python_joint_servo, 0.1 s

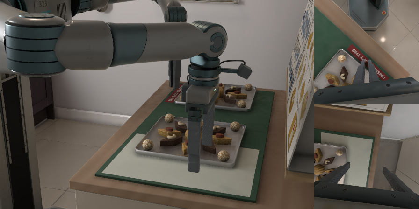R joints 90 44 -93 93 -91 87 -130, 650 -275 94, 0 0 -100, -1 -100 0, 128. L joints 98 72 -113 135 81 -77 -65, 413 358 47, 0 0 -100, -79 62 0, 13. Torso joints 662. Base. Camera 815 -1118 518, -29 90 -34, 95 31 0
right.servo_j([1.562, 0.760, -1.617, 1.625, -1.583, 1.514, -2.268])
right.gripper.move(0.128)
left.servo_j([1.705, 1.249, -1.969, 2.349, 1.405, -1.347, -1.128])
left.gripper.move(0.013)
torso.move(0.662)
base.move(0.000, 0.000, 0.000)

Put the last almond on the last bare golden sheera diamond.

right.servo_j([1.561, 0.759, -1.617, 1.622, -1.583, 1.514, -2.271])
left.servo_j([1.726, 1.161, -1.935, 2.335, 1.458, -1.367, -1.001])
left.gripper.move(0.011)
